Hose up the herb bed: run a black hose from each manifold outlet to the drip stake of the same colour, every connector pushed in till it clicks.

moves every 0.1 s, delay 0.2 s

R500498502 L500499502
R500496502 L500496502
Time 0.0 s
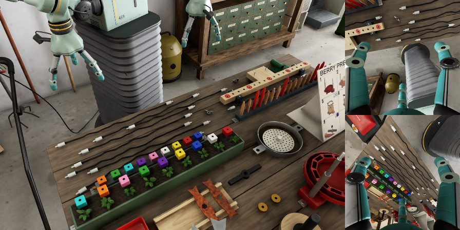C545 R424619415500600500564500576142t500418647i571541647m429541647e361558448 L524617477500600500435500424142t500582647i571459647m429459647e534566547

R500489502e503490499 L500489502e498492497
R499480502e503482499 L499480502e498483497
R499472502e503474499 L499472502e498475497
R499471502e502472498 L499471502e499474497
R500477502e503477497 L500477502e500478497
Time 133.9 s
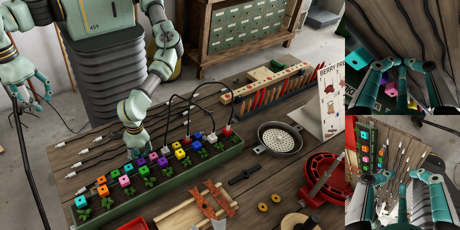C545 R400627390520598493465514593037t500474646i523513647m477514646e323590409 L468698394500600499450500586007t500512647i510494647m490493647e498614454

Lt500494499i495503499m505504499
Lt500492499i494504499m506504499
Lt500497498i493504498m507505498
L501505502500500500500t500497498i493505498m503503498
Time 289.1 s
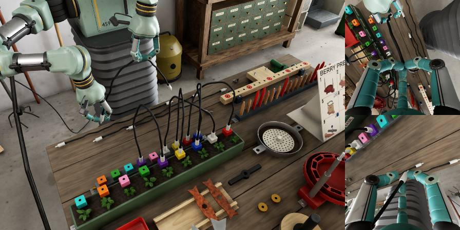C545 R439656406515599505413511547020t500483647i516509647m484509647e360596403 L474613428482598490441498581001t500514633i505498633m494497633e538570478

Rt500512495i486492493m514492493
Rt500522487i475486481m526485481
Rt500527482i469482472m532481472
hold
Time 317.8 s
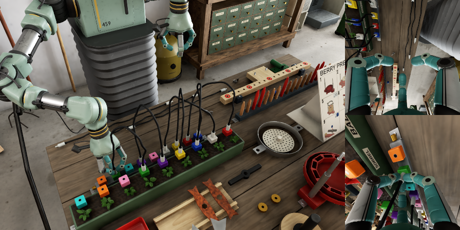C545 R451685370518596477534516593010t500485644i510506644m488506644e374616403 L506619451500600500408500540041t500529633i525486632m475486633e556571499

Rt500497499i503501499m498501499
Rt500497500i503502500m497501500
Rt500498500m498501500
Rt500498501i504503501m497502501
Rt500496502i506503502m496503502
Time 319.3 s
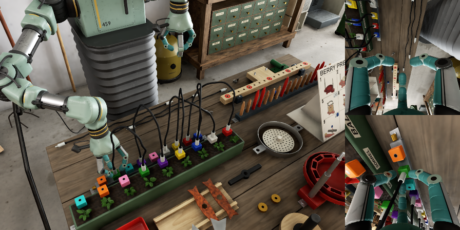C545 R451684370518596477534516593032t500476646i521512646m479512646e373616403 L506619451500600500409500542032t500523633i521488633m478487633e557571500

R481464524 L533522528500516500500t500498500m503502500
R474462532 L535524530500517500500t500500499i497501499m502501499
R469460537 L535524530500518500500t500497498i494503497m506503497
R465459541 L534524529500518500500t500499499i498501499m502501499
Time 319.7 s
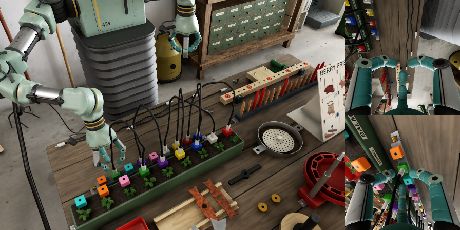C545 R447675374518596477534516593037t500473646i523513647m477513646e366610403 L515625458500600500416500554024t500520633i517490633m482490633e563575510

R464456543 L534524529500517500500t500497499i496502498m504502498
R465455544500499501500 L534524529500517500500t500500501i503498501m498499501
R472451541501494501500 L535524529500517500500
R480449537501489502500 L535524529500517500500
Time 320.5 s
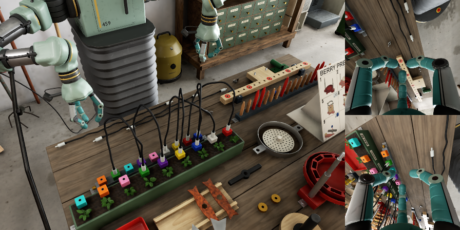C545 R430647398519596479523517596037t500473646i523513647m477513646e349595407 L536641475500600500442500581021t500519632i516490632m484491632e571583539

R502452523501478503500e507468499 L529520525500514500500
R501461518501483502500e506474500 L523516520500511500500
R500475512501489502500e505486499 L514509513500507500500
hold
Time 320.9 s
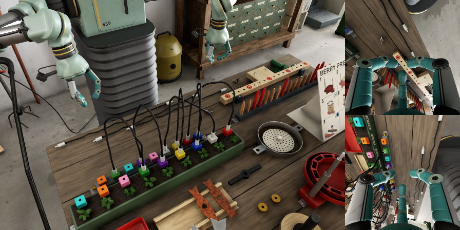C545 R431631406520597484497516599037t500473646i523513647m477513646e350585407 L547648483500600500457500590021t500519632i516490632m484491632e571587551

hold
hold
hold
L499499501
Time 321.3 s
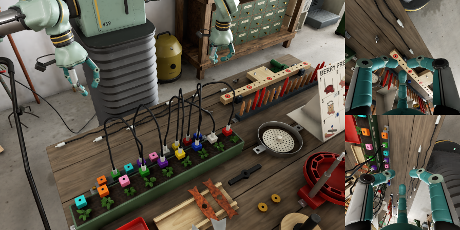C545 R431626408520597487490516598037t500473646i523513647m477513646e351583407 L550650486500600500461500592021t500519632i516490632m484491632e571587553

hold
hold
L498499500
R498499500
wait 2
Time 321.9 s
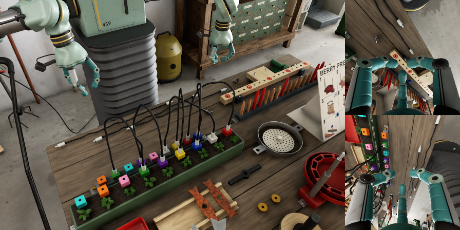C545 R431626408520597487490516598037t500473646i523513647m477513646e351583407 L549650486500600500461500592021t500519632i516490632m484491632e571587553

R499499501
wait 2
B500496500
B500485500
B501469501
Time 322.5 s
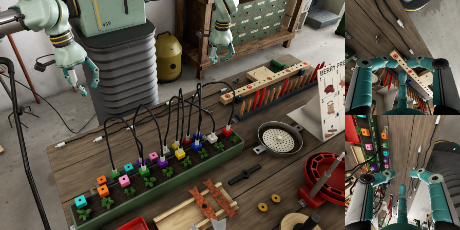C545 R431626407520597487490516598037t500473646i523513647m477513646e351583407 L549650486500600500461500592021t500519632i516490632m484491632e571587553

B501455501
B501445501
B501443500
B501448501
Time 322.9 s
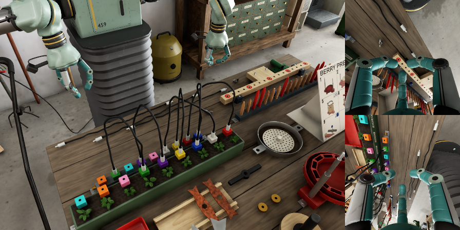C545 R421626401520597486490516598037t500473646i523513647m477513647e336583399 L539651480500600500461500592021t500519632i516490632m484491632e558587544

B501460501
B500476501
hold
hold
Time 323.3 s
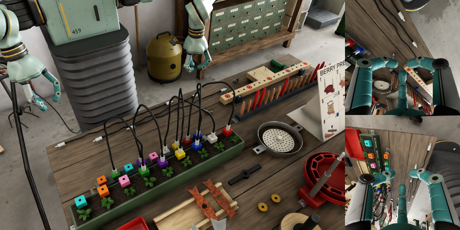C545 R403627390521597487490515598037t500473646i523513647m477513647e325583390 L522650469501600500461500592021t500519632i516490632m484491632e545587537

hold
hold
hold
hold
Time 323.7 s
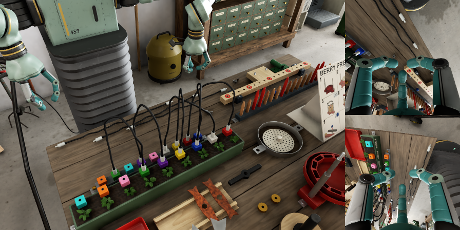C545 R405626391520597486489516598037t500473646i523513647m477513647e323583389 L523651470500600500460500592021t500519632i516490632m484491632e543587536

hold
hold
hold
L500506502
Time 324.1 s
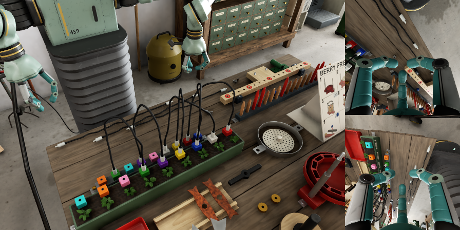C545 R403627390520597487490515598037t500473646i523513647m477513647e323583389 L521650469500600500461500592021t500519632i516490632m484491632e543587536

L499515501
L498529500
L498540500
L498548500
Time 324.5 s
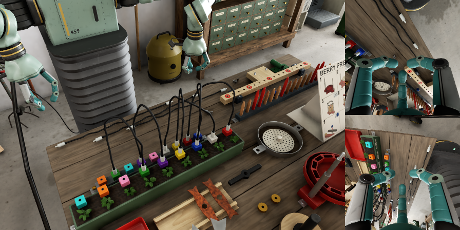C545 R404626390520597487490516598037t500473646i523513647m477513647e323583389 L522653469500600500461500592021t500519632i516490632m484491632e543589536

L498551501500501500500
L498553501
R499499501 L498551501
L498543501
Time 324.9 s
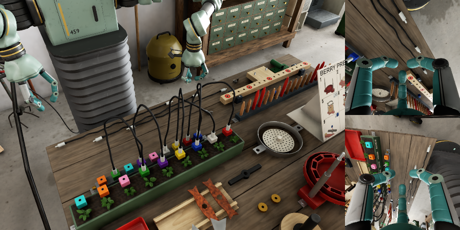C545 R404627390520597487490516598037t500473646i523513647m477513647e323583389 L521668469500600500461500592021t500519632i516490632m484491632e544595534

L498533501
L499520501
hold
hold
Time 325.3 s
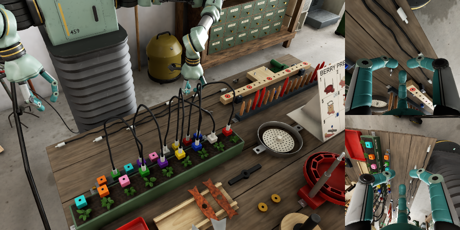C545 R404627390520597487490516598037t500473646i523513647m477513647e323583389 L521681469500600500461500592021t500519632i516490632m484491632e543601532

hold
hold
R499499501500498500500 L497503499
R499499501500496500500 L494509497500501500500
R499499501500492501500 L489517494500502500500
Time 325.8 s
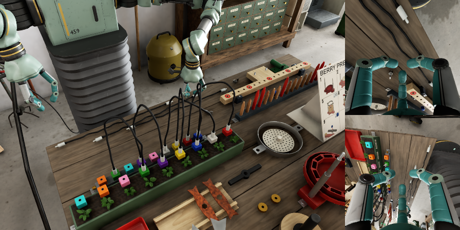C545 R403627390520597487489516598037t500473646i523513647m477513647e323583389 L521683469500600500461500592021t500519632i516490632m484491632e543601532

R499499500500490501500 L485524492500503500500
R499499500500487502500 L483528491499503500500
R500498500501487502500 L483529492499503500500
R500498500501487502500 L487526494
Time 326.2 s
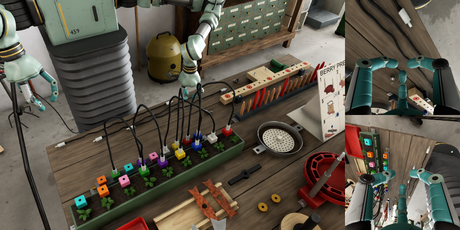C545 R403627390520597488482515597037t500473646i523513647m477513647e323583389 L518689467500600500463500593021t500519632i516490632m484491632e543604528

R500498501501488501500 L492523497
R499499501500491501500 L496520499
R499499501500494500500 L498517500
L499514501
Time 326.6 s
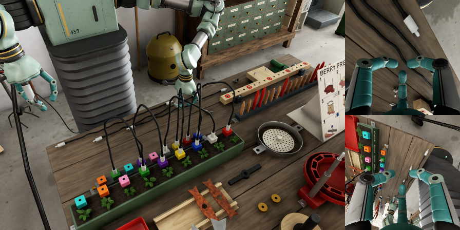C545 R404626390520598492467514593037t500473646i523513647m477513647e323583389 L514698465500600500465500594021t500519632i516490632m484491632e542610523

L500510501
hold
hold
Lt500496501i497502501m503502501
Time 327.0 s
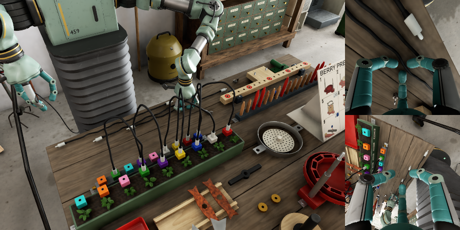C545 R403627390520598493465514592037t500473646i523513647m477513647e323583389 L514702465500600500465500594021t500519632i516490632m484491632e542612522

Lt500495501
Li496503500m504502500
R500499501 Lt500495500i496503500m504502500
Li496503500m504502500
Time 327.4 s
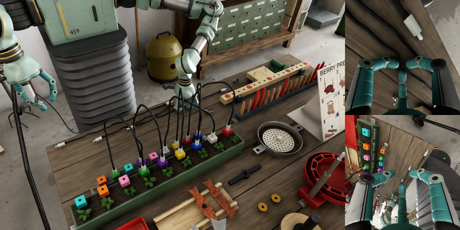C545 R403626390520598493465514592037t500473646i523513647m477513647e323583389 L514702465500600500465500594015t500515633i514492633m487492633e542612522

Lt500496500i496502500m504502500
Lt500496500i496502500m504502500
Lt500495500i496502500m504502500
Lt500501500i495503500m505503500
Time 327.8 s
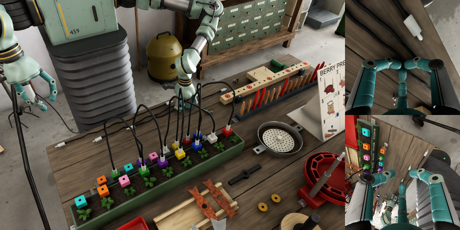C545 R403627390520598493465514592037t500473646i523513647m477513647e323583389 L514702465500600500465500594007t500512633i510495633m490494633e542612522

Lt500499499i498501499m501501499
Lt500496497i495502496m505503496
Lt500492496i492504494m508504494
Lt500491495i490505493m510505493
hold
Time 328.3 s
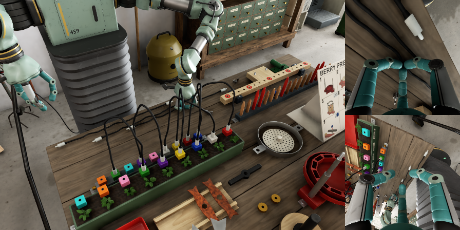C545 R403627390520598493465514592037t500473646i523513647m477513647e323583389 L514702465500600500465500594005t500512633i509496633m491496633e542612522

hold
hold
R500499501500498501500 L500498500
R500499501500495501500 L500495500
R500499501500491501500 L500488500
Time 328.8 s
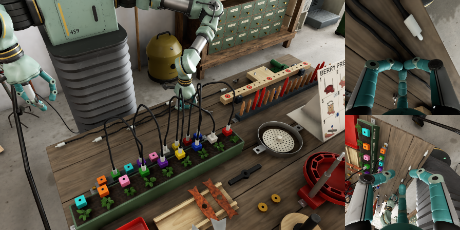C545 R403627390520598493465514592037t500473646i523513647m477513647e323583389 L514702465500600500465500594003t500512633i506496632m491495633e542612522

R500499501500488501500 L499479499
R499498501500486501500 L496467498
R499498501500485502500 L493457496
R499498501500484502500 L490448494
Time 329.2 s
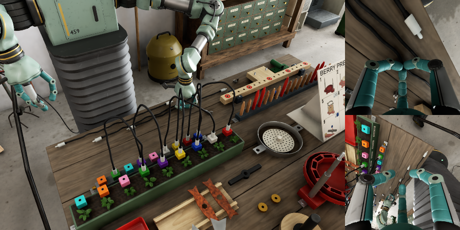C545 R404627390519598495456513589037t500473646i523513647m477513647e323582389 L514698464500600500465500594003t500511633i506495632m491495633e542609523

R499499500500484502500 L489443492
R500499500501485502500 L488441491
R500499500501486502500 L488441492
R500499501501489501500 L488440492
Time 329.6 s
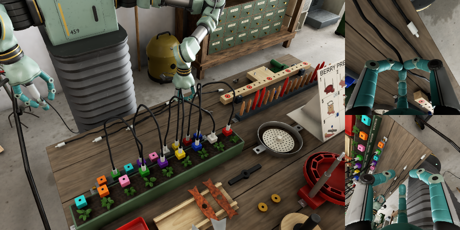C545 R403626390518598498441512580037t500473646i523513647m477513647e324582389 L511683462500600499465501594003t500511633i506495632m491495633e543602522

R499499501500492500500 L488440492
L488440492
L487441491
R499499501500497501500 L483445488500499501500
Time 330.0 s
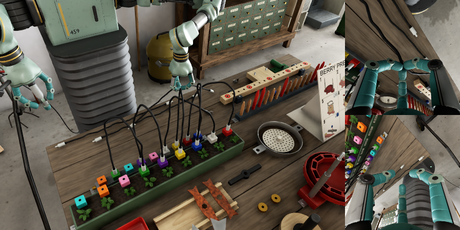C545 R404627390517599501432511573037t500473646i523513647m477513647e324581389 L508665459500600499465501594003t500511633i506495632m491495633e543593519

R500499501500494501500 L478450484500498501500
R500499501500489502500 L471458478499497503500
R500499501500485502500 L465464473499495503500
R500499501500483502500 L461468469498494504500
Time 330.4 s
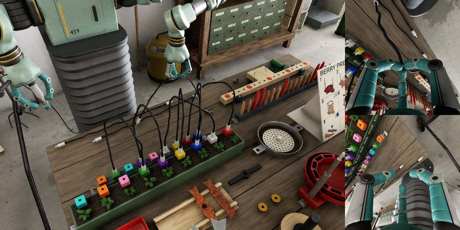C545 R403627390516599501430510571037t500473646i523513647m477513647e324581389 L503650456499600499465501594003t500511633i506495632m491495633e543586515

R499500501501483502500 L459470468498494504500
R499501501501485501500 L458471468498494505500
R499502502501488501500 L458471468498494505500
R500503502500490501500 L458471467498494505500
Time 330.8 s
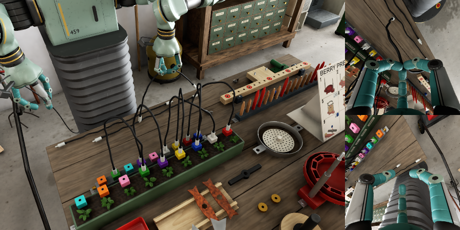C545 R403627390513599505418508556037t500473646i523513647m477513647e326580388 L491638446496600497459501591003t500511633i506495632m491495633e538581499

R500503502500491501500 L458472468498494505500
R500503502500491501500 L459472468498494505500
R500503502500492501500 L459472468498493505500
L459471468498493505500
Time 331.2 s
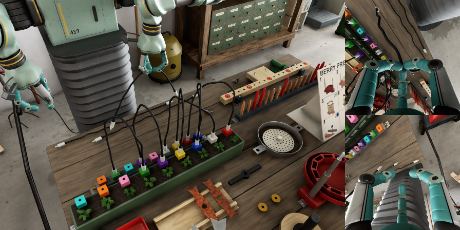C545 R403628390511599507412507547037t500473646i523513647m477513647e327580388 L478629435491599495453500588003t500511633i506495632m491495633e532577486

L458471468498493505500
L459471468497494505500
L460472469497494504500
L465476474498495504500
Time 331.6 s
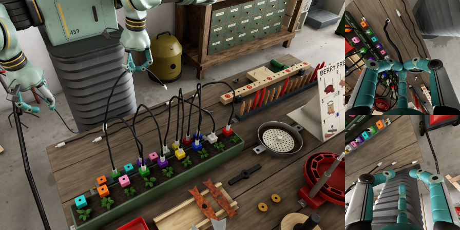C545 R403629391510599507409506542037t500473646i523513647m477513647e327580388 L465621424486599493446499584003t500511633i506495632m491495633e523573474

L473480480498496503500
L483487488
hold
hold
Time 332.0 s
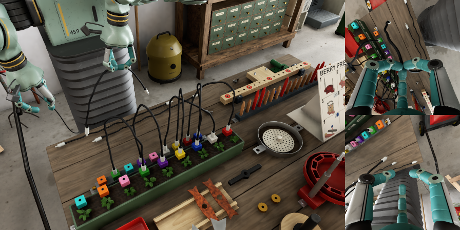C545 R403629391510599507409506541037t500473646i523513647m477513647e327580388 L454614416483598490442498582003t500511633i506495632m491495633e516569467

hold
hold
hold
hold
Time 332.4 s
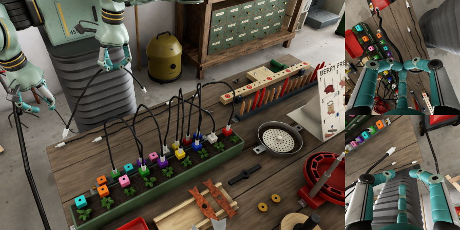C545 R403629391510599507409506542037t500473646i523513647m477513647e327580388 L452613415482598489442499581003t500511633i506495632m491495633e515569466

hold
hold
hold
hold
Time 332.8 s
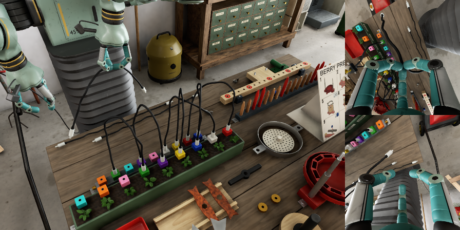C545 R403629391510599507409506542037t500473646i523513647m477513647e327580388 L452613415482598489442499581003t500511633i506495632m491495633e515569466

hold
hold
hold
hold
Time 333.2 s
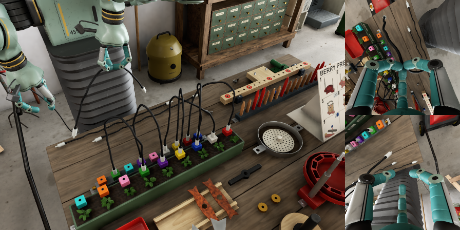C545 R403629391510599507409506542037t500473646i523513647m477513647e327580388 L452613415482598489442499581003t500511633i506495632m491495633e515569466

hold
hold
hold
hold
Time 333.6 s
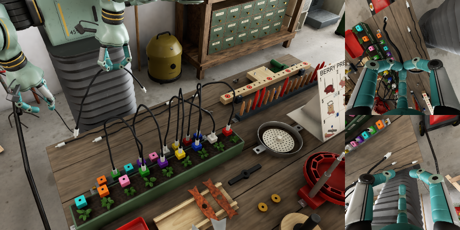C545 R403629391510599507409506542037t500473646i523513647m477513647e327580388 L452613415482598489442499581003t500511633i506495632m491495633e515569466

hold
hold
hold
hold
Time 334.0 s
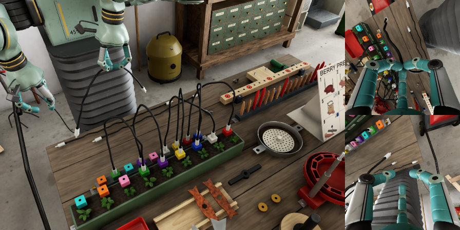C545 R403629391510599507409506542037t500473646i523513647m477513647e327580388 L452613415482598489442499581003t500511633i506495632m491495633e515569466

hold
R507503500500498500500
R516509498
R530519495499496499500
R540527493499495499500
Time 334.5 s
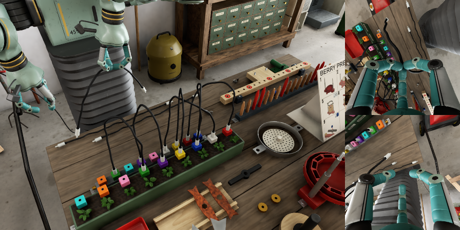C545 R404630390510599508409506540037t500473646i523513647m477513647e329580387 L452613415482598489442499581003t500511633i506495632m491495633e515569466

R542532494499494499500
R538534496499495499500
R527529500
R516523502499498499500
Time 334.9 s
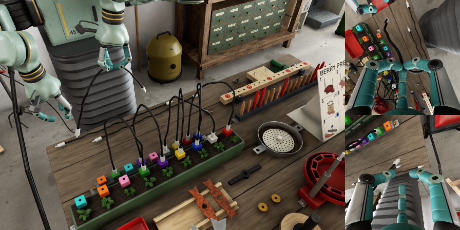C545 R417639388510599508407507535037t500473646i523513647m477513647e340585384 L453613415482598489442499581003t500511633i506495632m491495633e515569466

R508513503
hold
hold
hold
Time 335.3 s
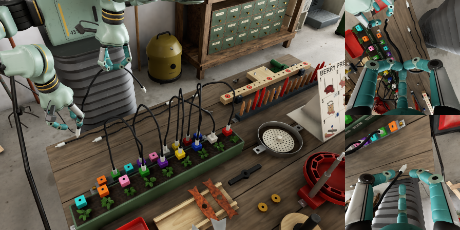C545 R421645388511599507406508534037t500473646i523513647m477513647e344588383 L452613415482598489442499581003t500511633i506495632m491495633e515569466

R500499502
hold
R500502502
R501507503
R503515504501501499500
R504523505
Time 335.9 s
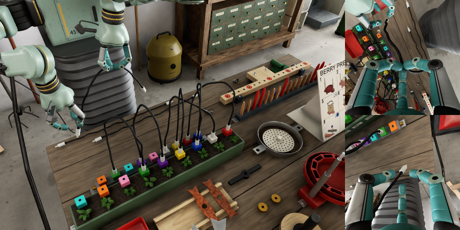C545 R421646388511599507406508534037t500473646i523513647m477513647e344589383 L453613415482598489442499581003t500511633i506495632m491495633e515569466

R504525504
R503522504
R503515503
hold
